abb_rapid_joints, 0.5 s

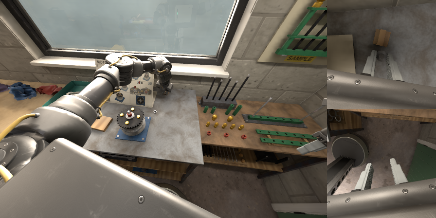R joints 135 51 -125 123 -77 23 124, 430 -360 251, 0 0 -100, 54 -84 0, 39. L joints 88 19 -105 54 -62 -9 124, 734 267 50, 35 9 -93, -2 -99 -10, 23. Torso joints 761. Base. Head 22 49. Camera 123 30 605, 61 25 -75, 38 -92 0
T_ROB_R: MoveAbsJ [134.7,50.5,-124.8,123.3,-76.7,23.1,124.0], vmax, fine, tool0;
T_ROB_R: g_MoveTo 38.7;
T_ROB_L: MoveAbsJ [87.6,18.6,-105.5,53.7,-62.1,-8.8,123.9], vmax, fine, tool0;
T_ROB_L: g_MoveTo 22.5;
Set_torso [761.5];
Set_base [0.0,0.0,0.0];
Set_head [22.4,48.8];

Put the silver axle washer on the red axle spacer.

T_ROB_L: MoveAbsJ [89.1,23.4,-102.6,67.7,-66.8,-13.8,131.5], vmax, fine, tool0;
T_ROB_L: g_MoveTo 0.2;
